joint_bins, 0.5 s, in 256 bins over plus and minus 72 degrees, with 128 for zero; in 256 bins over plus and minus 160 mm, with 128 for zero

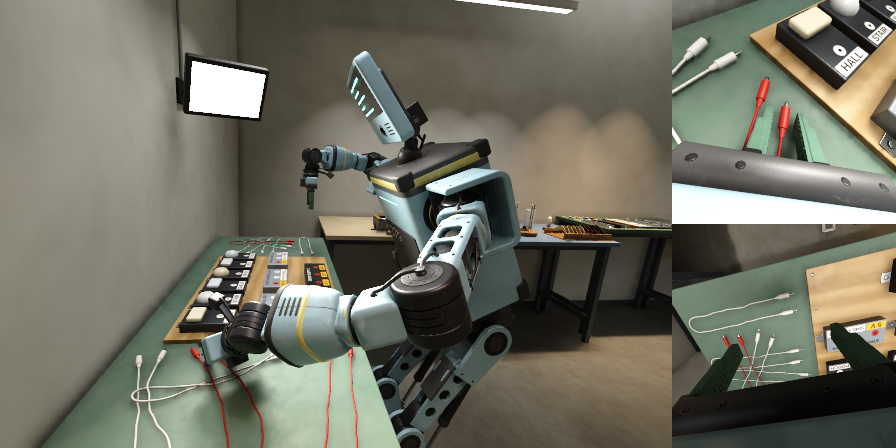R joints 51 104 -16 113 106 -94 18, 354 -507 219, 0 0 -100, 0 100 0, 110. L joints 94 57 -91 89 -64 27 -49, 600 250 3, 45 -63 -63, -82 -58 0, 27. Torso joints 417. Base. Camera 454 923 443, -15 -97 -21, -99 14 5

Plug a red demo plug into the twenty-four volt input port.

127 128 129 128 128 128 128 255 128 128 128 128 127 128 128 0 128 128 128 128
